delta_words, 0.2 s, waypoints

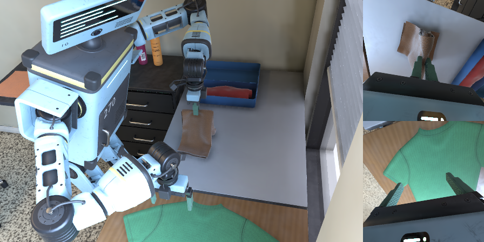R -104 878 616, 0 100 -1, 96 0 -27, 110. L -11 871 1054, -1 100 0, 20 0 98, 10. Base. Camera 1038, -5 66 75, 100 8 0

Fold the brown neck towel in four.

R up 1 away 1 tipaway 0 L right 6 up 35 away 40 ccw 8 close 5 B500500500
